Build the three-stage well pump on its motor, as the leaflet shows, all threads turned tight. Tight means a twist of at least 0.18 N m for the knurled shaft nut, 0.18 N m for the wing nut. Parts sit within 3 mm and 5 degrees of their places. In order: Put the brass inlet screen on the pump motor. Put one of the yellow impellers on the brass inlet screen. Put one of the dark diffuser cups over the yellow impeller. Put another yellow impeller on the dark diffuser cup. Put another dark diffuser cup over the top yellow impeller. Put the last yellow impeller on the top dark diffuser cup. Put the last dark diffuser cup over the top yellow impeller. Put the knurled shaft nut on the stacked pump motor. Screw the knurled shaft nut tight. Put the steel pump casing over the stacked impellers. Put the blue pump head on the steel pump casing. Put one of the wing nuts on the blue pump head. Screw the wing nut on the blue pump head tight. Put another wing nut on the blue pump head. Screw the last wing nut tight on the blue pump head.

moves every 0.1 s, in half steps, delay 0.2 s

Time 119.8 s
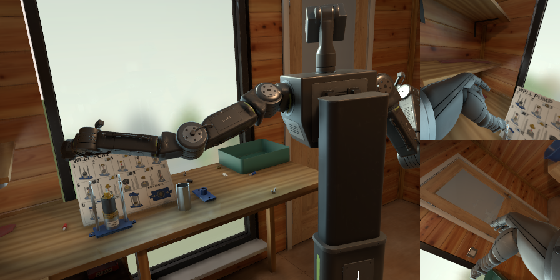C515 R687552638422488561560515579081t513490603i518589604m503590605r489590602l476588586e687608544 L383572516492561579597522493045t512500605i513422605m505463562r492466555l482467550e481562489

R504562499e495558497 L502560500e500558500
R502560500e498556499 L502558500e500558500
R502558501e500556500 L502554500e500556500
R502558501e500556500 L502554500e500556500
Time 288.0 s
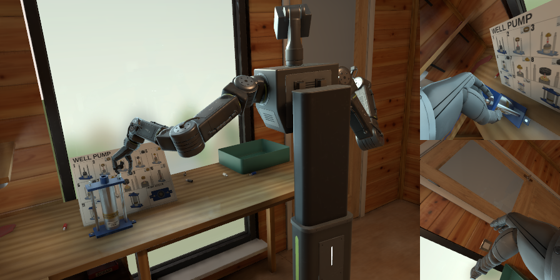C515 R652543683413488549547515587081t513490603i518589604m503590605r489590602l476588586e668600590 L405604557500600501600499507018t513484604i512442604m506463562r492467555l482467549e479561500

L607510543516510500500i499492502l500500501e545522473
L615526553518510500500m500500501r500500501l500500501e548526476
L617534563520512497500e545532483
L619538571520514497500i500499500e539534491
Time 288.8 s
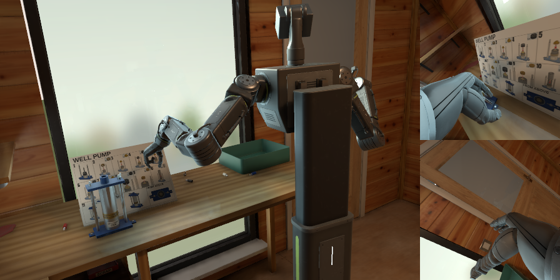C515 R653543683414488549547516587081t513490603i518589604m503590605r489590602l476588586e668600590 L438607574501598518600500495018t512482604i513440605m505463563r492466556l482467550e491570495

L594548595524514496500
L587550601524516496500
L580552607524516496500
L571554611523516495500
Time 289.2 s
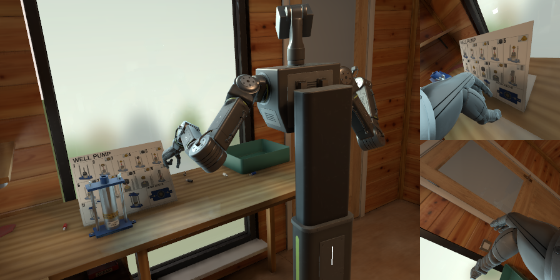C515 R653543683414488549547516587081t513490603i518589604m503590605r489590602l476588586e668600590 L453613587503596528599500489018t512482604i513439605m505463563r492466556l482467550e493575498

L564554615523516495500e506566570
L552556619523514495500e508564578
L543558623523514495500
L531558626521514493500
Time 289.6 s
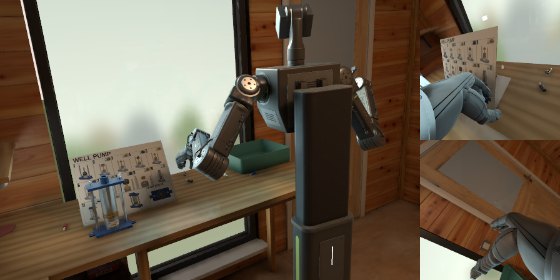C515 R653544683414488549547516587081t513490603i518589604m503590605r489590602l476588586e668600590 L465622605508591540598500480018t512482604i513439605m505463563r492466556l482467550e495586508

L519558627521514493500
L507558628519514494500
L495556628519512495500
L481554628516510496500e491526613
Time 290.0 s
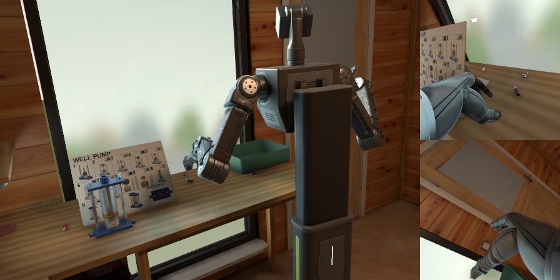C515 R653544683414488549547516587081t513490603i518589604m503590605r489590602l476588586e668600590 L471632628515585550596499472018t512482604i513439605m505463563r492466556l482467550e497598526

L468554627516510496500
L452552622512508497500
L439548617509506496500
L430542603
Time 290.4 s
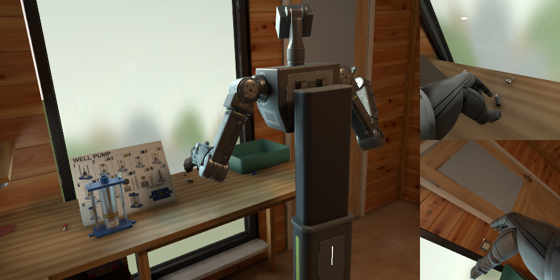C515 R653544684414488549547516587081t513490603i518589604m503590605r489590602l476588586e668600590 L469640647520581556594500467018t512482604i513439605m505463563r492466556l482467550e496601540

L426534587504502499500
L433524563
L444516542
L464508521
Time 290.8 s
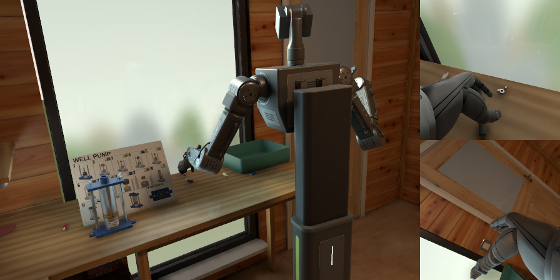C515 R653544684414488549547516587081t513490603i518589604m503590605r489590602l476588586e668600590 L457649667523578558593499464018t512482604i513439605m505463563r492466556l482467550e491599564

hold
hold
hold
hold
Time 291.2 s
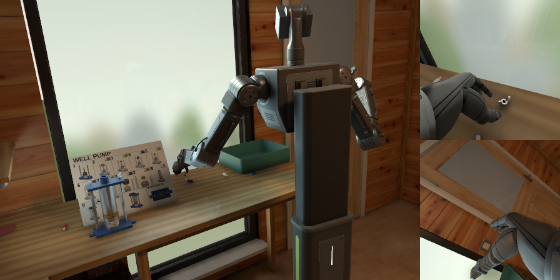C515 R653544684414488549547516587081t513490603i518589604m503590605r489590602l476588586e668600590 L452650671523578559593500464018t512482604i513439605m505463563r492466556l482467550e489596568

hold
hold
hold
L499500496
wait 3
L496504507502506500500
L489510515504510499500
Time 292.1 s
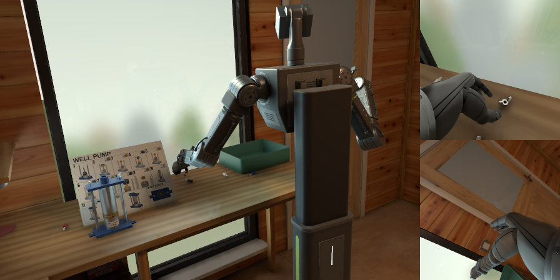C515 R653544684414488549547516587081t513490603i518589604m503590605r489590602l476588586e668600590 L451650670523578559593500464018t512482604i513439605m505463563r492466556l482467550e489596568

L490520527504512499500
L498528533
L505528532
L511524528
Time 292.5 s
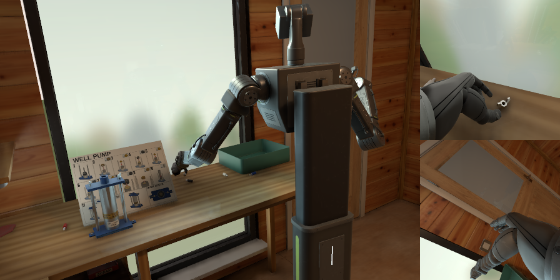C515 R653544684414488549547516587081t513490603i518589604m503590605r489590602l476588586e668600590 L450653674527577559591500459018t512482604i513439605m505463563r492466556l482467550e487593574

L509522522
L510518516
L504512509
hold
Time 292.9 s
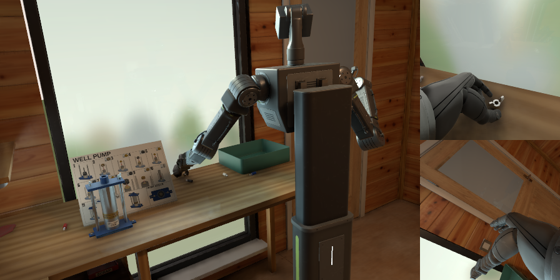C515 R653544684414488549547516587081t513490603i518589604m503590605r489590602l476588586e668600590 L452657678527576559591500459018t512482604i513439605m505463563r492466556l482467550e489591581

hold
hold
hold
Lt500497500i500502500
Lt500492500i500508500
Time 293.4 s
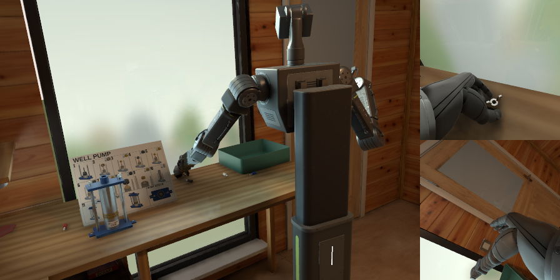C515 R653544684414488549547516587081t513490603i518589604m503590605r489590602l476588586e668600590 L452658679527577559591500459018t512482604i513439605m505463563r492466556l482467550e490590584

Lt500488500i501511500
Lt500495500i501506500
Lt500495499i501505499m500500499r500500499l500500499
Lt500493498i501507498m500500497r500500497l500500498
Lt500495499i500505499
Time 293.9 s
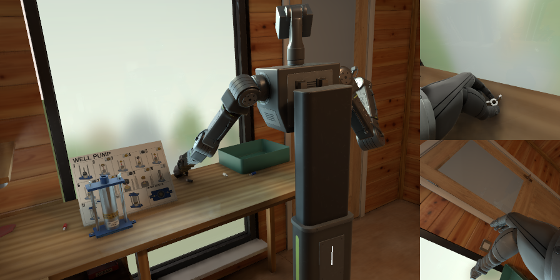C515 R653544684414488549547516587081t513490603i518589604m503590605r489590602l476588586e668600590 L452658679527577558591500459006t513474605i513448605m505463563r492466556l482467550e490590584

L501494498i500504499m500500497l500500498
L501486498m500500497r500500498l500500498
L501470498t500494499i500505499r500500498
L500452498i501505499m500500497r500500498l501500498
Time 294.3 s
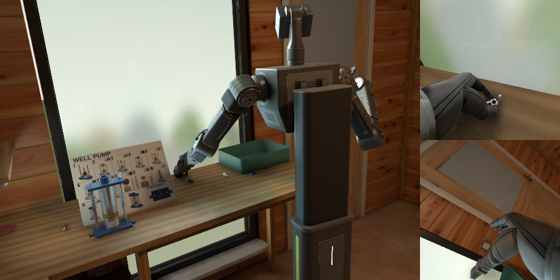C515 R653544684414488549547516587081t513490603i518589604m503590605r489590602l476588586e668600590 L452658679527577558591500459004t513473604i513449605m505463560r492466553l482467548e490590584

L500424498r500499498
L499400496t500493498i501507498l500499498e470502450
L499378496m500500499
L501366498t501491497i501509497m500500498r500499498
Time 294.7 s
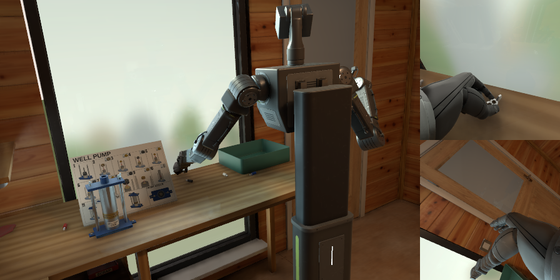C515 R653544684413488549547516587081t513490603i518589604m503590605r489590602l476588586e668600590 L452652680527577558591500459004t513473605i513449605m506463556r492466551l482467546e489592579

L501360498t501490497i501510497l500499499
L501358498t501489497i502511497r500499498l500499498
L501358498t501488496i502512496m500499498
L501358498r500499498e460464495
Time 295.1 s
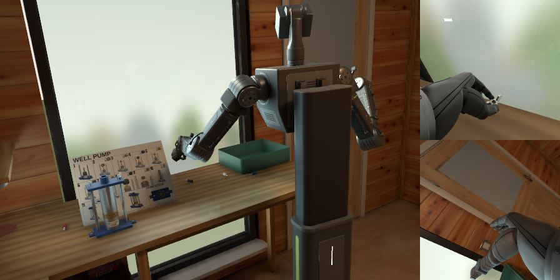C515 R653544684413488549547516587081t513490603i518589604m503590605r489590602l476588586e668600590 L452629679526577559591500459003t513472604i513449605m506463555r492465549l482465544e482590571

L501358498
L501358498
L501360498
L500360498
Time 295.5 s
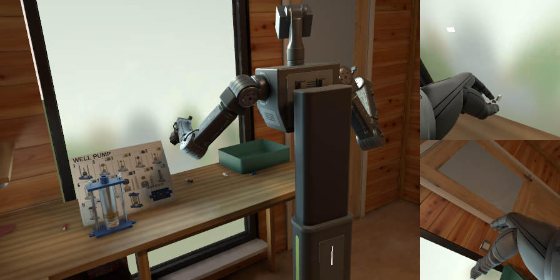C515 R653544684413488549547516587081t513490603i518589604m503590605r489590602l476588586e668600590 L452606679526577559591500459004t513472604i513450605m506462553r492464547l482465543e476584570

L501368498
L501380498
L501404498
L501428498e484468518
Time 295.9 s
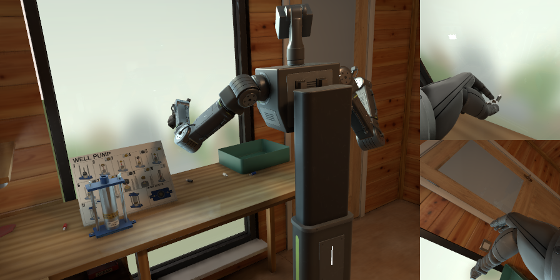C515 R653544684414488549547516587081t513490603i518589604m503590605r489590602l476588586e668600590 L452586679526577559591500459004t513472604i513450605m506462553r492464547l482465543e472579573

L500458498
hold
hold
hold
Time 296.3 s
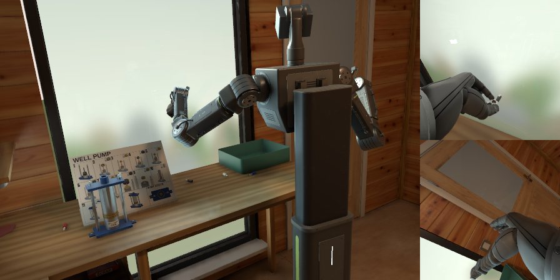C515 R653544684414488549547516587081t513490603i518589604m503590605r489590602l476588586e668600590 L452573679527577558591500459004t513472604i513450605m506462553r492464547l482465543e469574576

hold
B500504503
B499514510
B497529520
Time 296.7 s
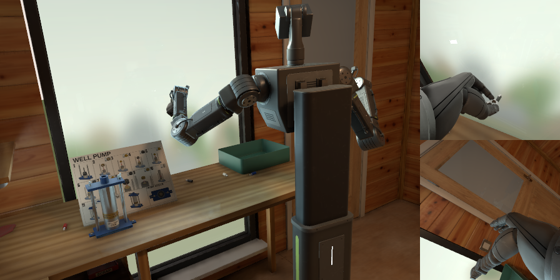C515 R653544684413488548546516587081t513490603i518589604m503590605r489590602l476588586e667600590 L452572679526577559591500459004t513472604i513450605m506462553r492464547l482465543e469574576

B496542529
L483502488 B495551535
B494553537
B494550535
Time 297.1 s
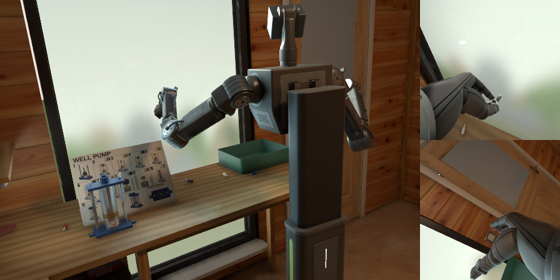C515 R628544681410488541540516591081t513490603i518589604m503590605r489590602l476588586e650600589 L428572661522577561594500466004t513472604i513450605m506462553r492464547l482465543e453574559

B496541529
B498527520
B499512509
hold
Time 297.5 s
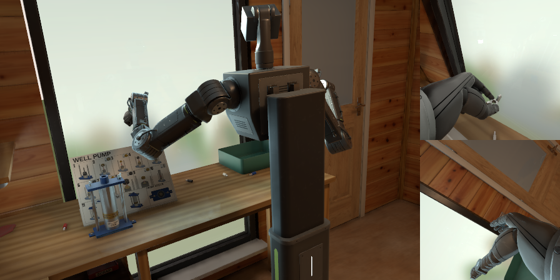C515 R598543675407488534532515594081t513490603i518589604m503590605r489590602l476588586e630600586 L401573638517576563597499475004t513472604i513450605m506462553r492464547l482465543e437574540

hold
hold
hold
hold
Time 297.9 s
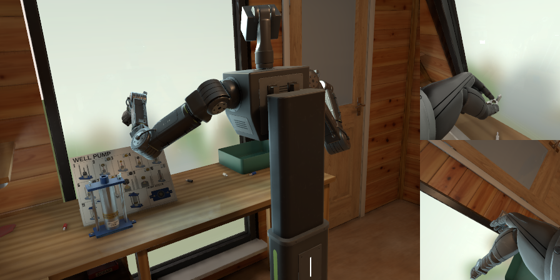C515 R600544677407488533531516594081t513490603i518589604m503590605r489590602l476588586e630600586 L403572639516577562597500475004t513472604i513450605m506462553r492464547l482465543e437574540

hold
hold
hold
L502480489
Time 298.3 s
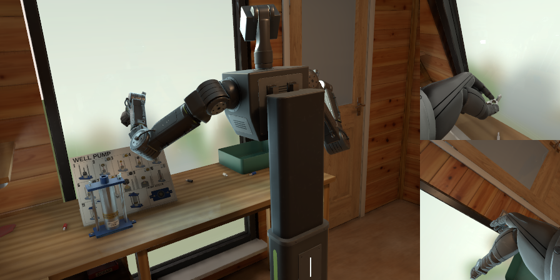C515 R599543676406488533531516594081t513490603i518589604m503590605r489590602l476588586e630600586 L402572638516576562597500475004t513472604i513450605m506462553r492464547l482465543e436574539

L494464475500502500500e481476480
L481456443500504500500e463452439
L471462410500506500500e458440399
L460476382500508500500e468444370
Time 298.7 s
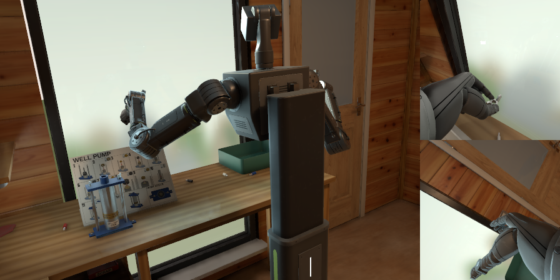C515 R600544677407488533531516594081t513490603i518589604m503590605r489590602l476588586e630600586 L402569636517577562597500474004t513472604i513450605m506462553r492464547l482465543e436573538

L456490364500510500500
L455502359500510500500
L455510359500510500500
L458514362500510500500t502488497
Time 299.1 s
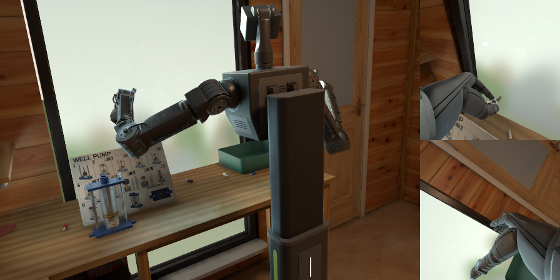C515 R599543676406488533531516594081t513490603i518589604m503590605r489590602l476588586e630600586 L394566615519576562595500470004t513472604i513450605m506462553r492464547l482465543e430562514

L458516366500512500500e529470388
L459518368498512500500
L458524364498510500500
L455530359498508500500
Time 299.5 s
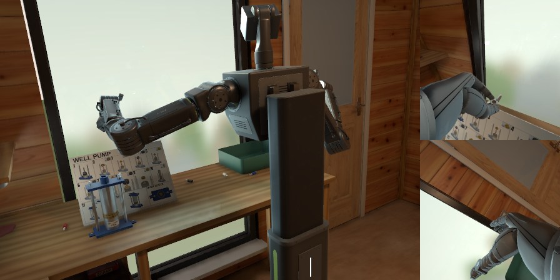C515 R599543676406488533531516594081t513490603i518589604m503590605r489590602l476588586e630600586 L387569593523576561593500464004t514472605i513450605m506462553r492464547l482465543e434556494

L456536356500508500500
L456540356500510500500
L459542360498510500500
L461546361498510500500
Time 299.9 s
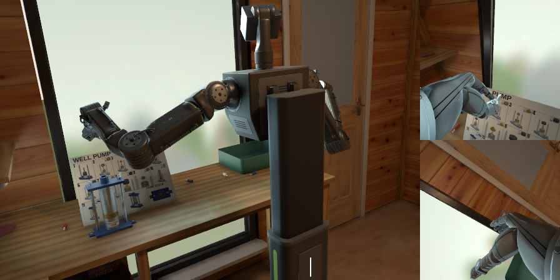C515 R599543676406488533531516594081t513490603i518589604m503590605r489590602l476588586e630600586 L379573571526576559591500459004t514472605i513450605m506462553r492464547l482465543e442566487

L462552363498510500500e523516482
L465560367500510500500e517498476
L469568374500512498500e511484475
L479578392500510500500e507486478
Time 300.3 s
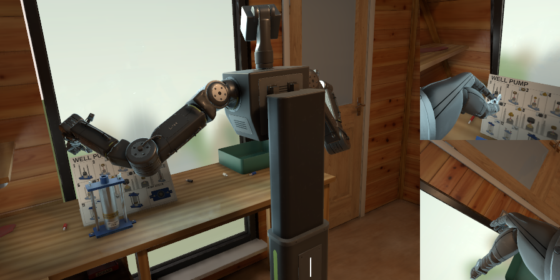C515 R599543676406488533531516594081t513490603i518589604m503590605r489590602l476588586e630600586 L373580551529576558589501455004t514472605i513450605m506462553r492464547l482465543e445569485

L489582418498508500500e506498490
L502574456498506500500e509510496
L512558489
L514536505
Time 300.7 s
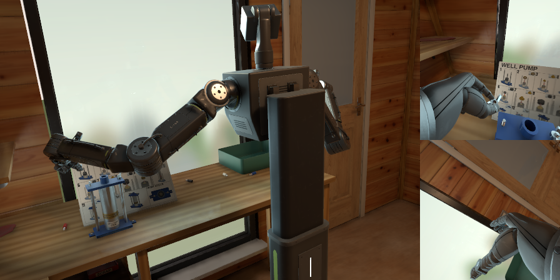C515 R599543676406488533531515594081t513490603i518589604m503590605r489590602l476588586e630600586 L370592535532576556586501450004t514472605i513450605m506462553r492464547l482465543e447568481

hold
L505504503
hold
Lt500488496
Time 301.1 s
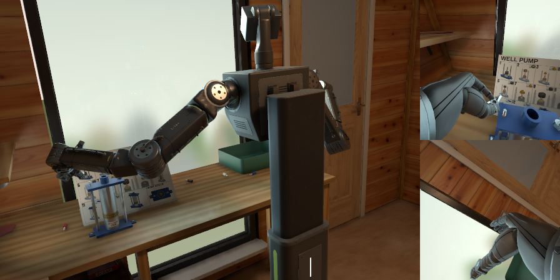C515 R599543676407488533531516594081t513490603i518589604m503590605r489590602l476588586e630600587 L371598535533577555586500449004t514472605i513450605m506462553r492464547l482465543e448570481

hold
hold
hold
hold
L504496499
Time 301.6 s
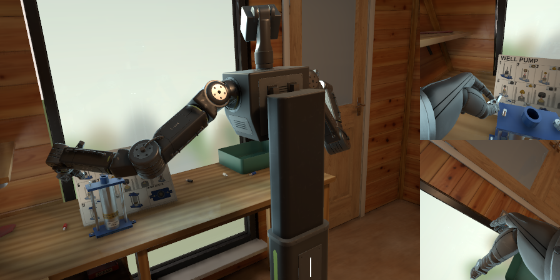C515 R599543676407488533531516594081t513490603i518589604m503590605r489590602l476588586e630600587 L371598535533577555586500449004t513472605i513450605m506462553r492464547l482465543e448570481

hold
hold
hold
L510502508
L518504514
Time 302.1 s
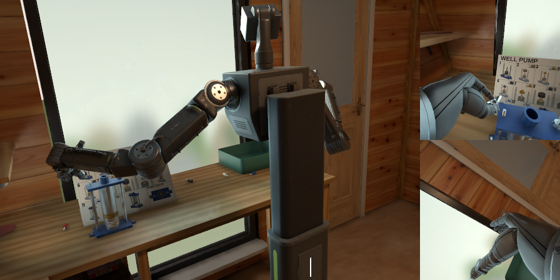C515 R599543676407488533531516594081t513490603i518589604m503590605r489590602l476588586e630600587 L371598535533577555586500449004t513472605i513450605m506462553r492464547l482465543e448570481

L523508517
L525510519
L520516516
L517520510
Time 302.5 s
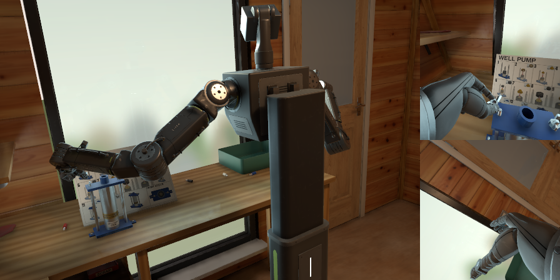C515 R599543676407488533531516594081t513490603i518589604m503590605r489590602l476588586e630600587 L374599537533577555586500449004t513472605i513450605m506462553r492464547l482465543e450572480

L510514506
hold
hold
hold
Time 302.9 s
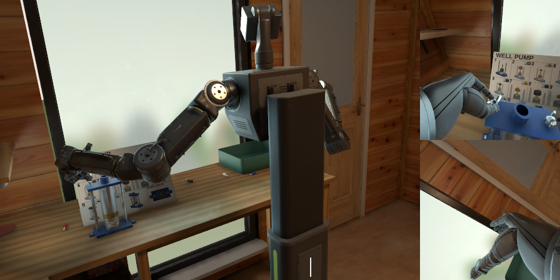C515 R599543676407488533531516594081t513490603i518589604m503590605r489590602l476588586e630600587 L376602539533577555586500449004t513472605i513450605m506462553r492464547l482465543e452573480

L502502500
L502504500
L502506500
L502508500
L500506500
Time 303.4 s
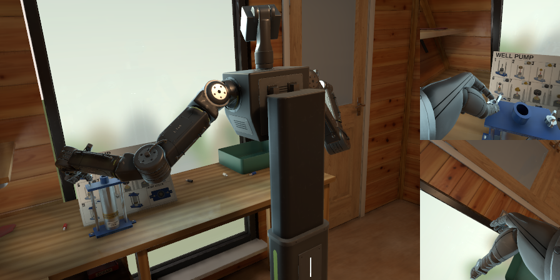C515 R599543676407488533531516594081t513490603i518589604m503590605r489590602l476588586e630600587 L376603539533577555586500449004t513472605i513450605m506462553r492464547l482465543e452574481

L499504502
L500502502
L504502499
L505502497
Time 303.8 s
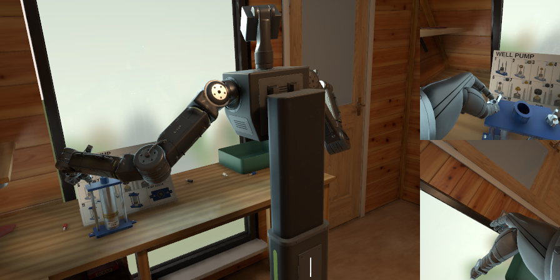C515 R599543676407488533531516594081t513490603i518589604m503590605r489590602l476588586e630600587 L376604539533577555586500449004t513472605i513450605m506462553r492464547l482465543e452574481

L505502497
hold
L502500500
hold
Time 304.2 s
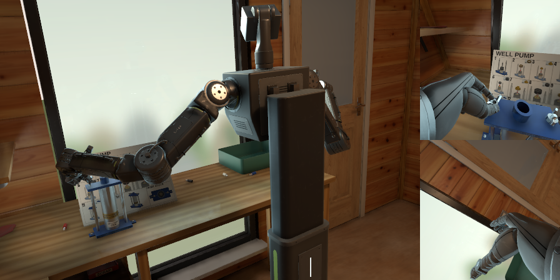C515 R599543676407488533531516594081t513490603i518589604m503590605r489590602l476588586e630600587 L376604538533577555586500449004t513472605i513450605m506462553r492464547l482465543e452574481

L500502502
hold
hold
hold
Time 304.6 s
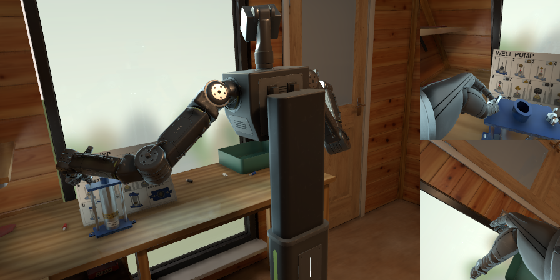C515 R599543676407488533531516594081t513490603i518589604m503590605r489590602l476588586e630600587 L376604539533577555586500449004t513472605i513450605m506462553r492464547l482465543e452574481

hold
L502502500
L502506500
L502510500
L502512500
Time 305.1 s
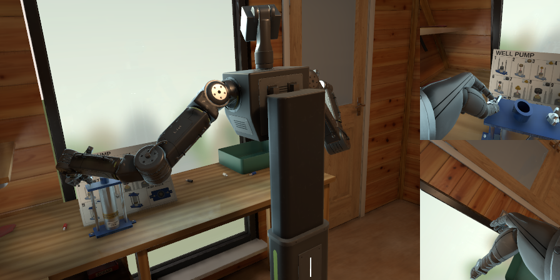C515 R599543676407488533531516594081t513490603i518589604m503590605r489590602l476588586e630600587 L376605539533577555586500449004t513472605i513450605m506462553r492464547l482465543e452574481

hold
Lt500490497i501508497
Lt500497499i500503499
Lt500501500i500499500
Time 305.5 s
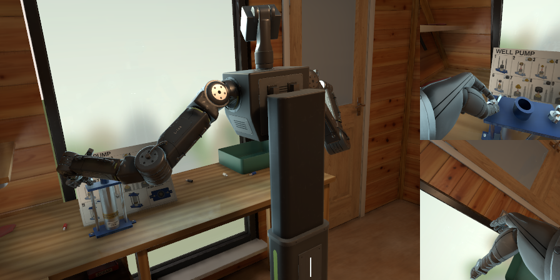C515 R599543676407488533531516594081t513490603i518589604m503590605r489590602l476588586e630600587 L376607539533577555586500449004t513472605i513450605m506462553r492464547l482465543e452575482

Lt500501500i500499500
Lt500502500i500498500
Lt500502500i500498500
Lt500506500i500494500m500500501r500501501l500500501
Lt500510500i500490500m500499503
Lt500508500m500500504r500502505l500502504
Lm500500505r500501503l501503504
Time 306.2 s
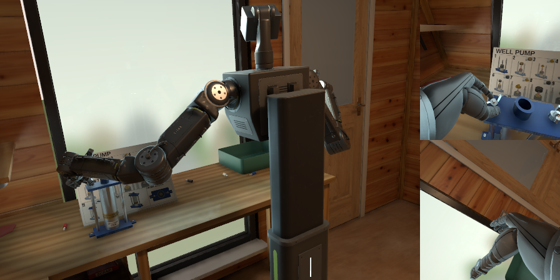C515 R599543676407488533531516594081t513490603i518589604m503590605r489590602l476588586e630600587 L376607539533577555586500449014t513479605i513443605m506462554r492465548l481465543e452575482

Lm500500505r500501506l501502505
Lm500501504
L502498500498500500500m500501503r500500504
L502498500491500506500m500501503l500500501
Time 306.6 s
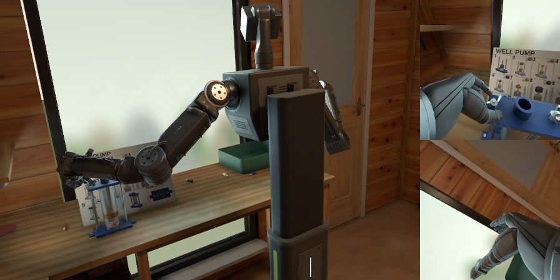C515 R599543676407488533531516594081t513490603i518589604m503590605r489590602l476588586e630600587 L376607539533577555586500449022t513484605i513437605m506462560r492466553l482468548e452575482

L502496501480500513500l500500501
L505494503472500519500
L505492505466500520500
L505492505464500523500
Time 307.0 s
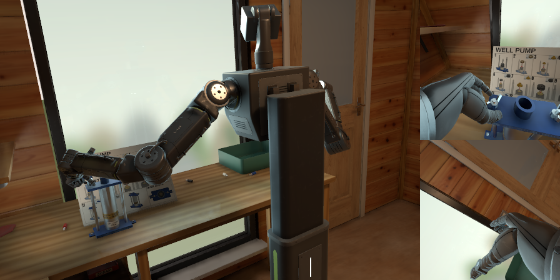C515 R599543676407488533531516594081t513490603i518589604m503590605r489590602l476588586e630600587 L376607539530581550586500449021t513484605i513437605m506463562r492466555l482468550e452574481

L505492505462500523500e496464476
L505494505462500523500
L505494505462500523500
L506494507462500523500
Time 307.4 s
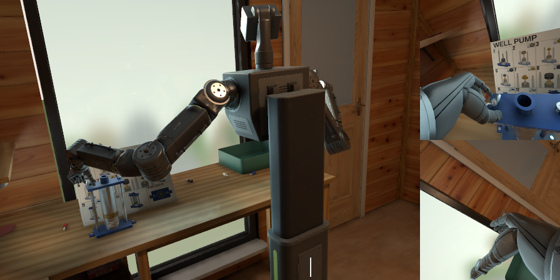C515 R599543676407488533531516594081t513490603i518589604m503590605r489590602l476588586e630600587 L376606539517594530586500449021t513484605i513437605m506463563r492466555l482467550e452568476

L506494507462500523500
L506492507466500520500
L505492505469500517500
L505494503480500513500
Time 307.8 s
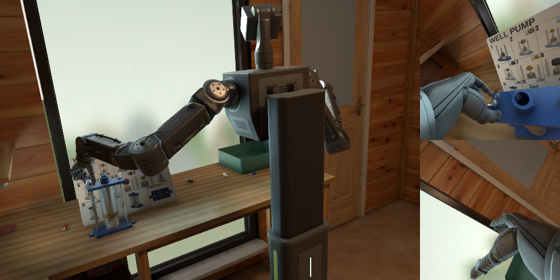C515 R599543676407488533531516594081t513490603i518589604m503590605r489590602l476588586e630600586 L376606539506599511586500449021t513484605i513437605m506463563r492466555l482467550e451565475

hold
hold
hold
hold
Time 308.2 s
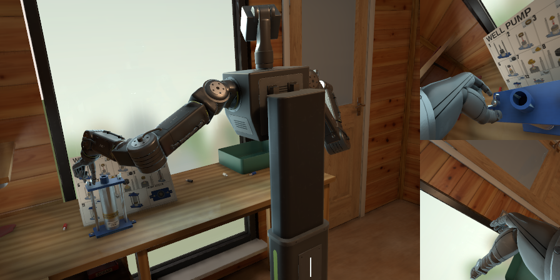C515 R599543676407488533531516594081t513490603i518589604m503590605r489590602l476588586e630600587 L377605539499600500586501449021t513484605i513437605m506463563r492466555l482467550e450563475

L510496500
L518496500
L528496504
L532496507
L536498504
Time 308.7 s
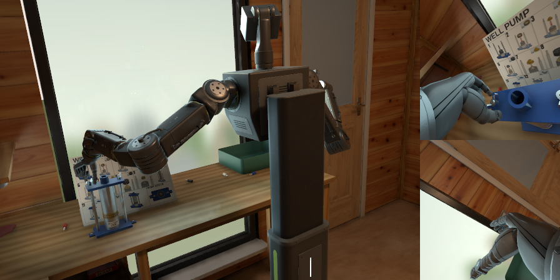C515 R599543676407488533531516594081t513490603i518589604m503590605r489590602l476588586e630600586 L378605539499600500586501449021t513484605i513437605m506463563r492466555l482467550e451563474

L536500498
L532500486
L528500477500500498500i500503500
L519498469i500505500
